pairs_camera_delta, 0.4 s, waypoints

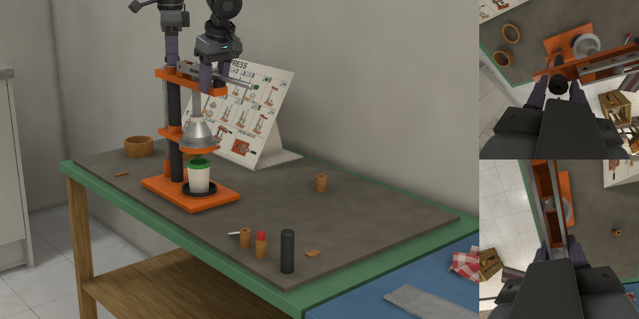R -64 -175 1627, -14 85 52, 80 -21 57, 38. L -170 -257 1745, 1 94 33, 15 33 -93, 46. Base. Camera 1467, -1 -94 -33

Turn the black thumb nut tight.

R: position x=+0 y=-2 z=-1 rotation rx=+0.3 ry=-0.1 rz=+0.1 grip=-10 | L: position x=+0 y=+0 z=+0 grip=-38 | base forward=+0 left=+0 turn_left=+0.0
